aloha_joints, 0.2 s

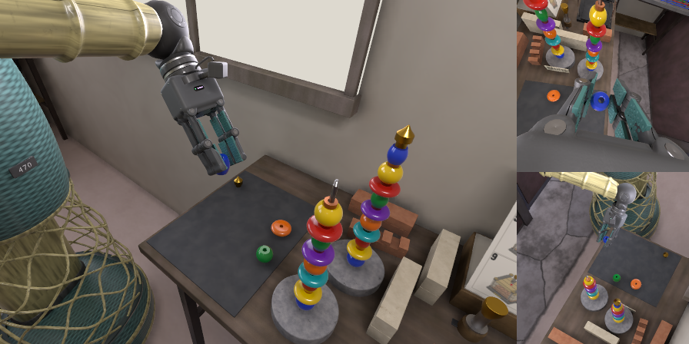R joints 126 20 74 110 83 93 -68, 716 29 324, 58 -30 -76, -45 -89 1, 30. Torso joints 557. Camera 895 -329 605, -24 75 -61, 94 33 3
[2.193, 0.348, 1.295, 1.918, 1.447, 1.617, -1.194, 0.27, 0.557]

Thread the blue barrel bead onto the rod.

[2.197, 0.352, 1.296, 1.813, 1.437, 1.602, -1.304, 0.22, 0.557]
